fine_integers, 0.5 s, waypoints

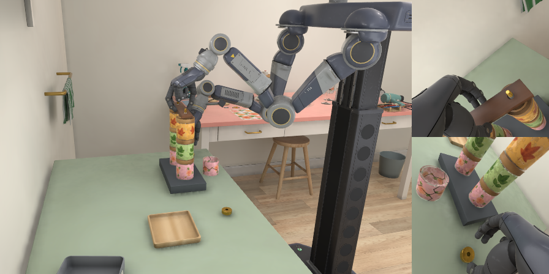R 498 -187 855, 0 0 -100, 77 63 1, 42, tips 15 18 124, 24 76 126, 7 75 125, -10 40 66, -21 39 60. L 579 -4 1058, 2 -1 -100, -100 4 -2, 31, tips 14 -24 124, 24 -70 125, 6 -70 125, -11 -43 56, -22 -42 51. Base. Camera 838 1118 1344, -28 -91 -32, -96 28 3
49768,-18675,85510,13456,28373,78,4183,1517,1843,12416,2366,7564,12560,663,7487,12480,-1002,4019,6590,-2134,3896,6012,57945,-395,105839,-21793,22579,-350,3130,1408,-2394,12414,2360,-7022,12496,577,-7027,12523,-1051,-4304,5606,-2208,-4153,5068,0,0,0

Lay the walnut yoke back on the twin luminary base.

49811,-18692,82543,13585,28324,82,3154,1522,2712,12317,2365,7048,12436,661,7129,12382,-1002,4019,6390,-2135,3896,5812,58009,-414,106061,-21800,22576,-322,3326,1408,-2287,12416,2372,-7127,12497,581,-7131,12529,-1072,-4329,5598,-2140,-4070,5142,-1,1,-2
